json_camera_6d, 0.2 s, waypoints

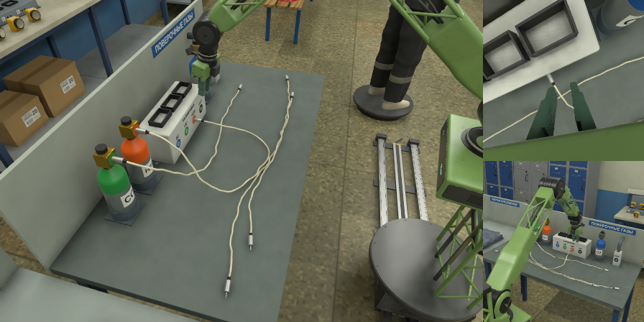R -135 -244 1185, -16 66 74, 44 -62 65, 25. Base. Camera 797, 0 -72 -69
{"arm": {"position": [-0.135, -0.244, 1.185], "rotation": [-0.884, -0.426, 0.190, 0.439, -0.623, 0.647], "gripper": 0.025}, "base": [0.000, 0.000, 0.000]}

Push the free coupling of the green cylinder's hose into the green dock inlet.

{"arm": {"position": [-0.120, -0.265, 1.212], "rotation": [-0.801, -0.523, 0.291, 0.582, -0.564, 0.586], "gripper": 0.025}, "base": [0.000, 0.000, 0.000]}
